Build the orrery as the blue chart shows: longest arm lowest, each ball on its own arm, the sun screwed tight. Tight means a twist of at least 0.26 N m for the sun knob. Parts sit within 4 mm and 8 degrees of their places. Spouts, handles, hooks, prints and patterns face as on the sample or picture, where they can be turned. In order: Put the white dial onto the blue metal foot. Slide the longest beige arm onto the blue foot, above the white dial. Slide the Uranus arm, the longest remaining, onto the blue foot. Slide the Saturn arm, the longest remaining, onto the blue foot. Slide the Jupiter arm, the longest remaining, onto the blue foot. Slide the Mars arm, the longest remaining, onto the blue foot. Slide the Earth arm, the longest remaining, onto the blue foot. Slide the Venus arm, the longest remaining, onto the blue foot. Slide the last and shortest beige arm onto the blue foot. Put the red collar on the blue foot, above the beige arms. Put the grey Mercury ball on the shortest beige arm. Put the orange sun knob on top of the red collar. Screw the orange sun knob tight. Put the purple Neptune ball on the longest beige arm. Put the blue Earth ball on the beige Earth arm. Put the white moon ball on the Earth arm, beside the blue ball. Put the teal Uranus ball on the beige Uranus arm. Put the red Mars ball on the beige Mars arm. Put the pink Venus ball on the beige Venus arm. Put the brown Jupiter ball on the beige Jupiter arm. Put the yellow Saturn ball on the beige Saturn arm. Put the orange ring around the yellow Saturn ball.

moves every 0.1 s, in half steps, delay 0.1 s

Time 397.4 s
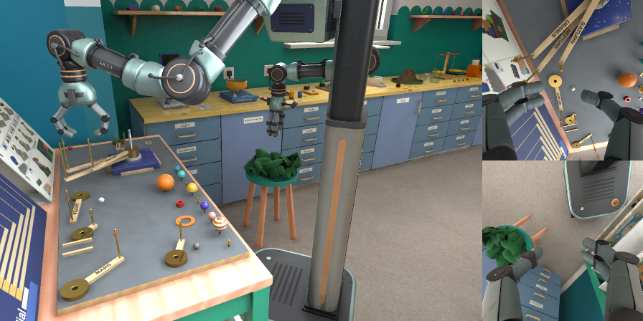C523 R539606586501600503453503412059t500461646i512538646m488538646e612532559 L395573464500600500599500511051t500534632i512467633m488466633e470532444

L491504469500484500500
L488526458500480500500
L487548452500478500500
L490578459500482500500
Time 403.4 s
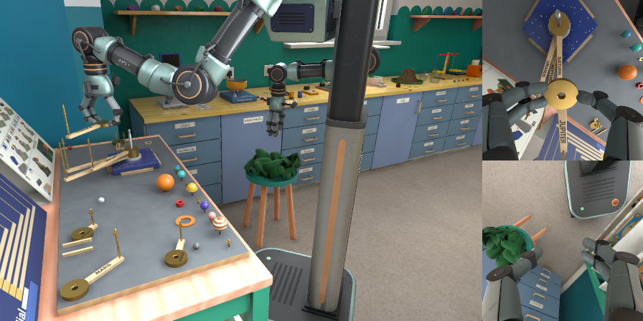C523 R539606586501600503453503412059t500461646i512538646m488538646e612532559 L403572488500600500589500454038t500528630i512472631m488472630e474538463

L520502552500530500500
L513500536500520500500
L510500530500518500500
L512502533502520501500
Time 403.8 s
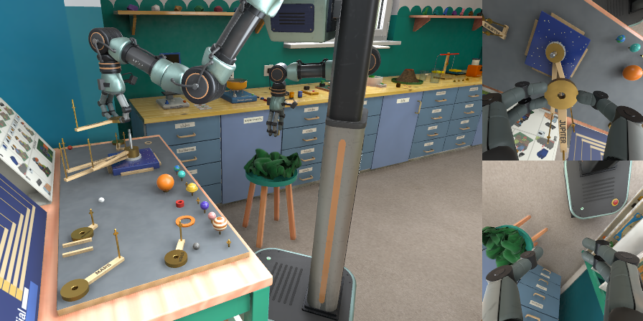C523 R539606586501600503453503412059t500461646i512538646m488538646e612532559 L407573500500600500575500434038t500528630i512472631m488472630e477539474

L518512544502524501500
L520520547500526500500
L515522537500522500500
L509520520500512500500
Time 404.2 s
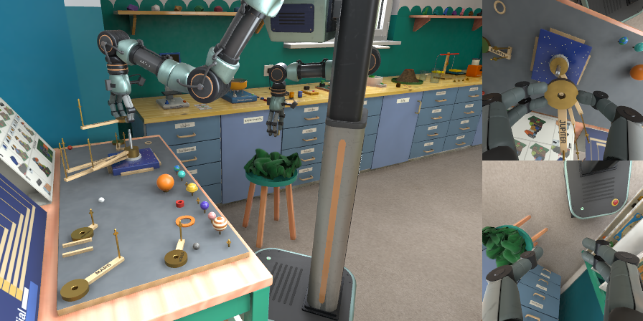C523 R539606586501600503453503412059t500461646i512538646m488538646e612532559 L410576510500600500561500421038t500528630i512472631m488472630e481539482

L503516507
L501510498
L499502497
hold
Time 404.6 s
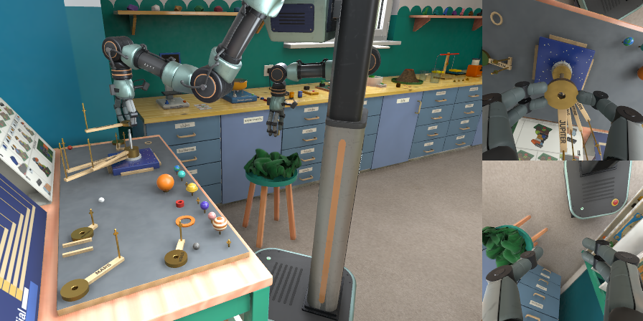C523 R539606586501600503453503412059t500461646i512538646m488538646e612532559 L410579511500600500559500419038t500528630i512472631m488472630e482539482

L503498499
hold
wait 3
L503506499
L502514501
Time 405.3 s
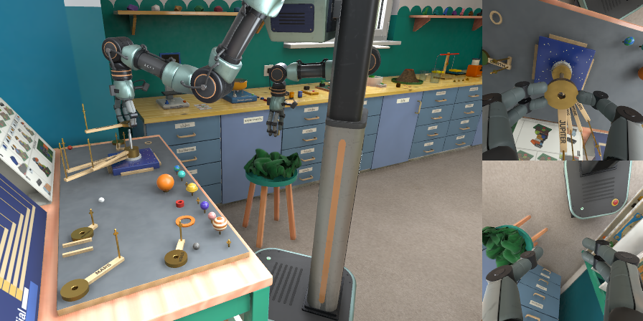C523 R539606586501600503453503412059t500461646i512538646m488538646e612532559 L410580511500600500559500419038t500528630i512472631m488472630e482539482

L503520499
L503520499
L503520499
L503522499
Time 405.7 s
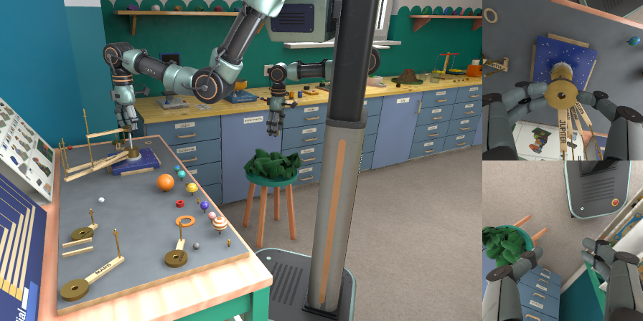C523 R539606586501600503453503412059t500461646i512538646m488538646e612532559 L411584511500600500559500419038t500528630i512472631m488472630e483540482

L501536498
L501548498
L503554499
L503552499
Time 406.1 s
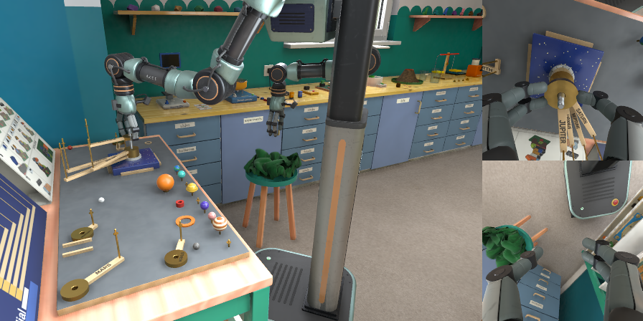C523 R539606586501600503453503412059t500461646i512538646m488538646e612532559 L411594511500600500559500419038t500528630i512472631m488472631e484540481

L501538498
L501524498
L503508499
hold
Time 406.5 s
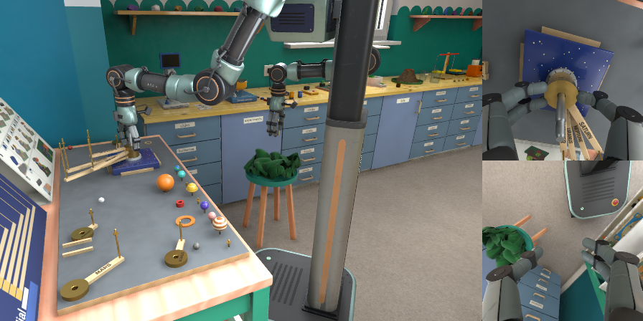C523 R539606586501600503453503412059t500461646i512538646m488538646e612532559 L410600511500600500559500419038t500527630i512472631m488472631e484541481

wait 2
Lt500491497i500507498m500507498
Lt500499500i500501500m500501500
L501500498t500502500i500499500m500499500
Lt500503500i500497500m500497500
Lt500503500i500497500m500497500
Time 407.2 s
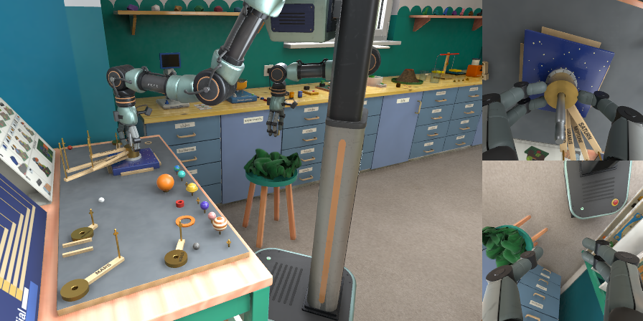C523 R539606586501600503453503412059t500461646i512538646m488538646e612532559 L411600511500600500559500419042t500529630i512470631m488470631e484541481

hold
Li500499500m500499500
hold
L502492501
L502482501
L502462501t500501500
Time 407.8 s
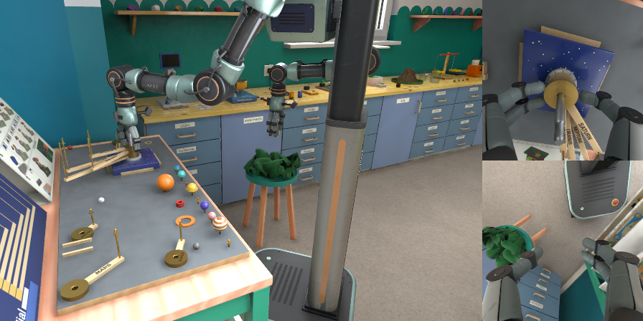C523 R539606586501600503453503412059t500461646i512538646m488538646e612532559 L411599511500600500559500419046t500532630i512468631m488468631e484541481

L501438498
L502418489
L506408475
L509422451
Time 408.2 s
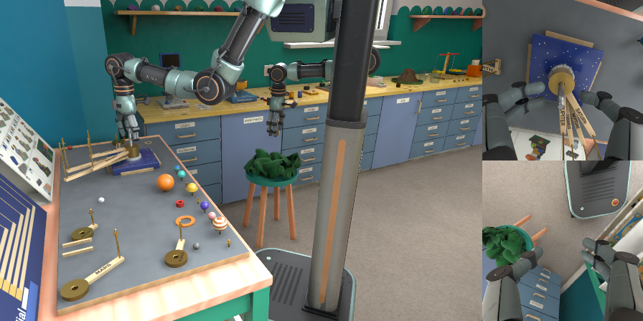C523 R539606586501600503453503412059t500461646i512538646m488538646e612532559 L411588511500600500559500419047t500532630i512468631m488468631e484541481

L512450423500498500500
L516486402t500502501i500498501m500499501
L518510394500496500500
L517524391i500499501m500499501
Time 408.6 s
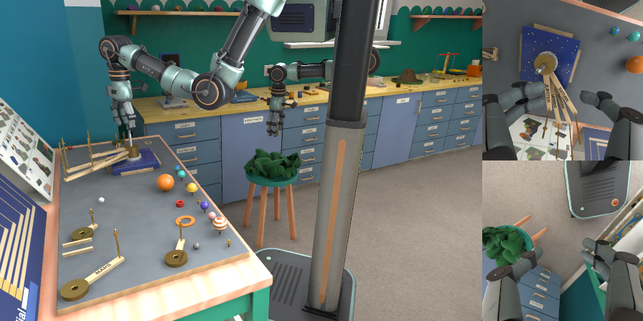C523 R539606586501600503453503412059t500461646i512538646m488538646e612532559 L413578494499600500560501420049t500533631i512467631m488468631e485544464

L514528393m500499501
L506526394498496499500
L504528390
L498528391500496500500
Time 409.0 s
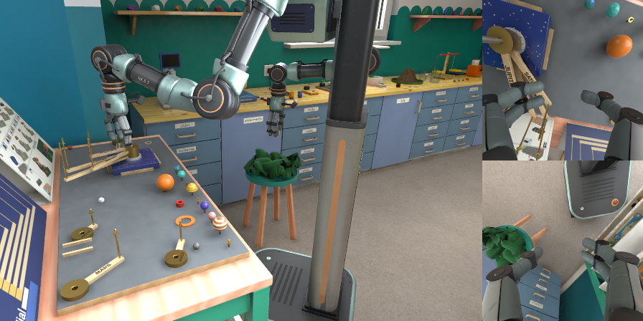C523 R539606586501600503453503412059t500461646i512538646m488538646e612532559 L415584472500600500562500421051t500534631i512467632m488466632e488542442

L495528394
L490526393500498500500
L485528395500496500500
L478528395
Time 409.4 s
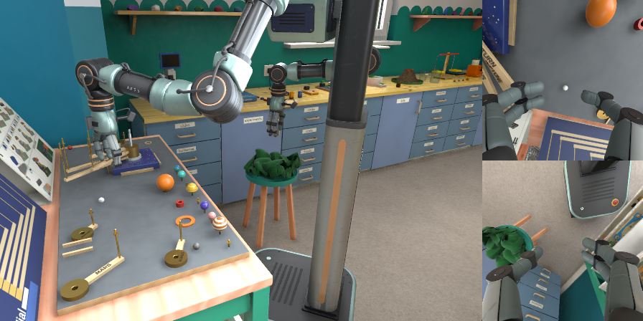C523 R539606586501600503453503412059t500461646i512538646m488538646e612532559 L414590450500600500563500422051t500534631i512467632m488466632e489535423

L473526399500498500500
L470524400500498500500
L467524400499496502500
L469524406
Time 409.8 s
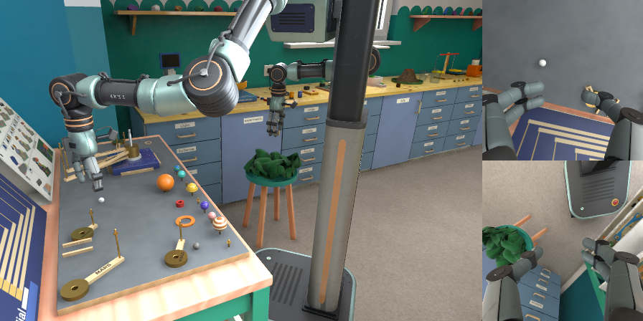C523 R539606586501600503453503412059t500461646i512538646m488538646e612532559 L409595432501600501565500424051t500534631i512467632m488466632e486530417

L472522415499498502500
L480516434500498500500
L487510457
L495504478
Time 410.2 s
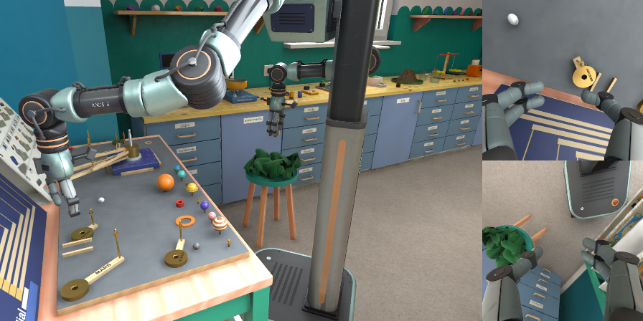C523 R539606586501600503453503412059t500461646i512538646m488538646e612532559 L403600414500600501566500425051t500534631i512467632m488466632e480525417

L500500493
hold
hold
hold
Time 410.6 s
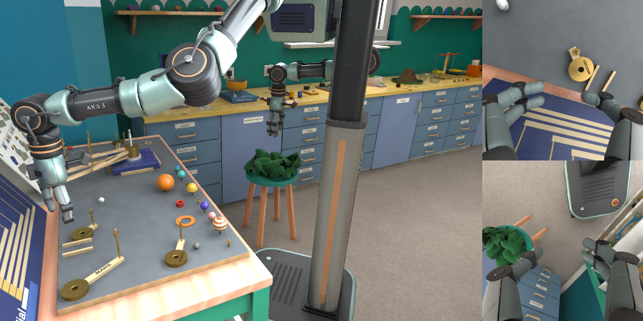C523 R539606586501600503453503412059t500461646i512538646m488538646e612532559 L402601411500600500566500425051t500534631i512467632m488466632e479525417

hold
hold
L499498502
hold
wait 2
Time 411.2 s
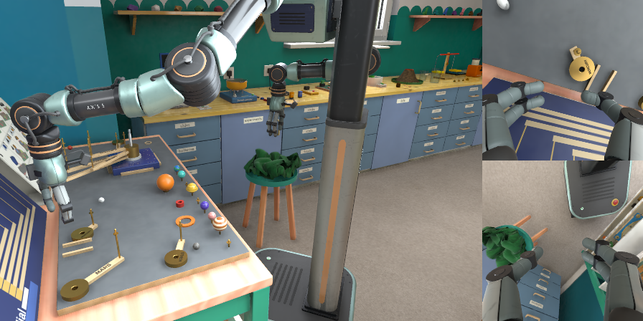C523 R539606586501600503453503412059t500461646i512538646m488538646e612532559 L401601411500600500566500425051t500534631i512467632m488466632e478525418

B501501505
B503503518
B505506536
B508509552
L501500498 B510511561
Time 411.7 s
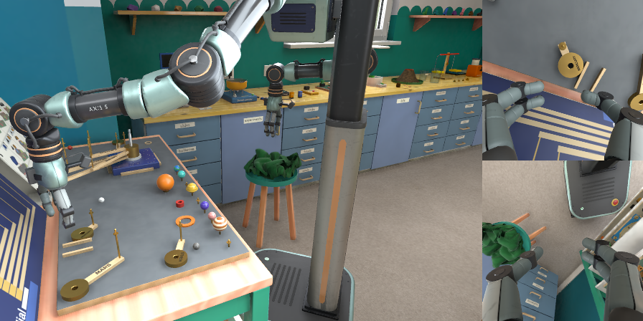C523 R532606584501600503459503409059t500461646i512538646m488538646e605532562 L407601400500600500571500430051t500534631i512467632m488466632e484525410

B510512566
B509511561
B507509550
B505506534
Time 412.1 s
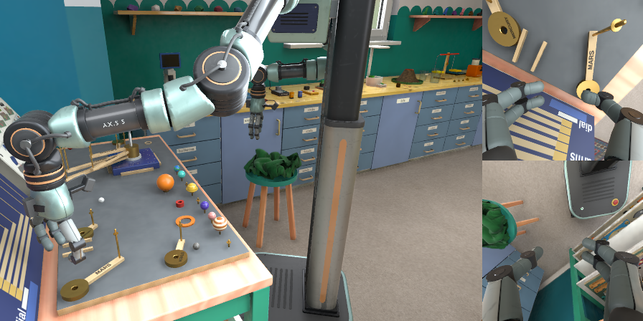C523 R516606576500600504473504404059t500461646i512538646m488538646e594532566 L421601375500600501581500442051t500534631i512467632m488466632e495525399

B502502514
hold
hold
hold
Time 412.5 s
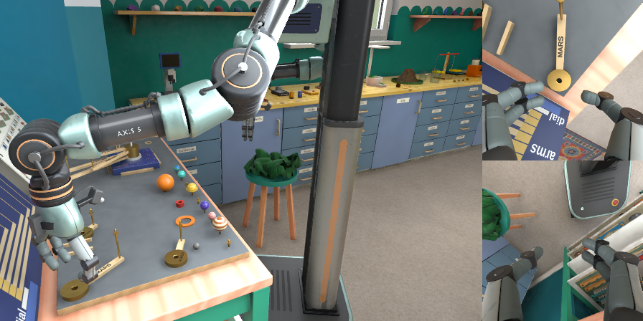C523 R510606572500600504479504402059t500461646i512538646m488538646e588532567 L428601366500600500585500447051t500534631i512467632m488466632e500525394

hold
hold
hold
hold
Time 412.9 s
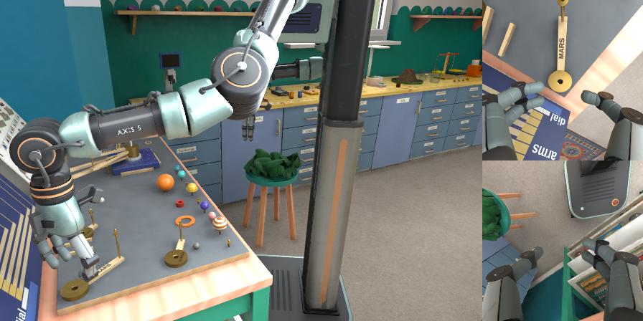C523 R510606572500600504479504402059t500461646i512538646m488538646e588532567 L428601366500600500585500447051t500534631i512467632m488466632e500525394

hold
L500502504
L499508506
L500510504
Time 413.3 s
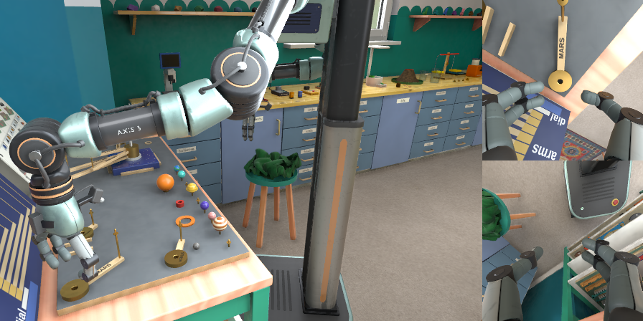C523 R510606572500600504479503402059t500461646i512538646m488538646e588532567 L428601366500600500585500447051t500534631i512467632m488466632e500525394

L501506503
hold
L502500501
L502498501
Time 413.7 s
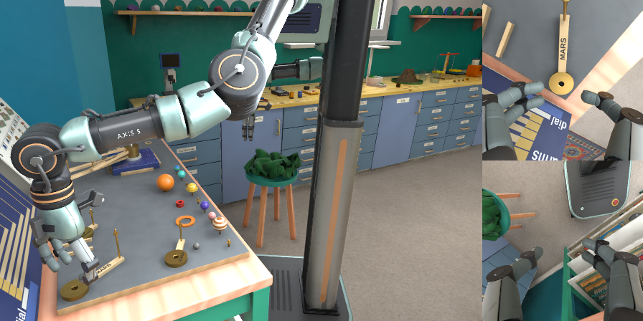C523 R510606572500600504479503402059t500461646i512538646m488538646e588532567 L427603367500600500585500447051t500534631i512467632m488466632e499525396

hold
hold
L502504501
L500514500
L497526501
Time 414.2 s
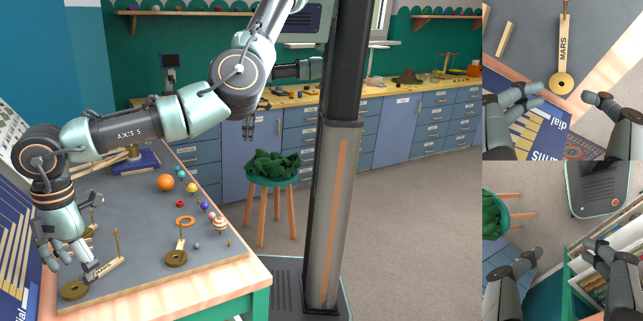C523 R510606572500600504479503402059t500461646i512538646m488538646e588532567 L427604367500600500585500447051t500534631i512467632m488466632e498526396

L497536501
L497534501
L500526500497500501500
L502516501
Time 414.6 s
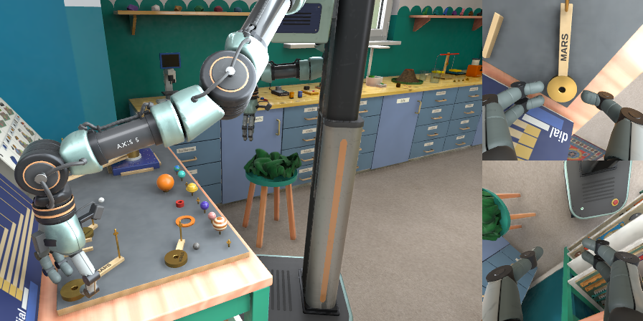C523 R510606572500600504479503402059t500461646i512538646m488538646e588532567 L427611366500600501585500447051t500534631i512467632m488466632e494526399

L503512502t500495498i500504498m500504498
L502506501t500488498i500512498m500512498
L501502503i500512499m500512499
L501500503t500497500i500501500m500501500
